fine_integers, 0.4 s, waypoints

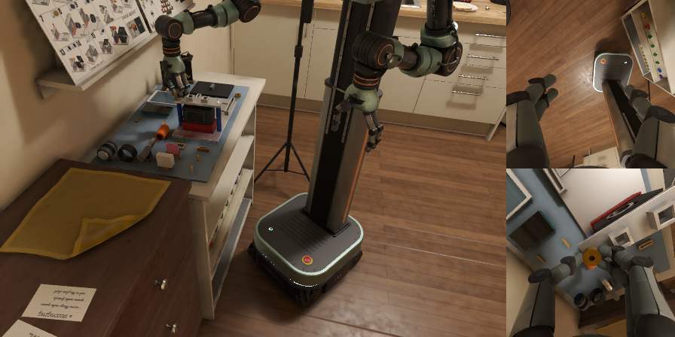R 406 -400 163, 0 1 -100, -15 99 1, 18, tips 0 -18 145, 12 18 146, -12 17 146. L 252 252 254, 0 0 -100, 0 -100 0, 100, tips 0 60 146, 12 -58 147, -12 -58 147. Base. Camera 991 671 789, -52 -57 -63, -75 66 2
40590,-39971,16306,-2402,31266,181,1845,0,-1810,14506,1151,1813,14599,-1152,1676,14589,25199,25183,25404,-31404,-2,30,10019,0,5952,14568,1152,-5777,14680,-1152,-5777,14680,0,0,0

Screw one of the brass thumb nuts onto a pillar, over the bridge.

40274,-40017,16108,12050,28935,219,373,0,-800,14202,1151,1013,14399,-1152,1034,14408,25220,25190,25403,-31399,-2,32,10043,0,5866,14535,1151,-5767,14699,-1151,-5767,14699,-3,-5,-1
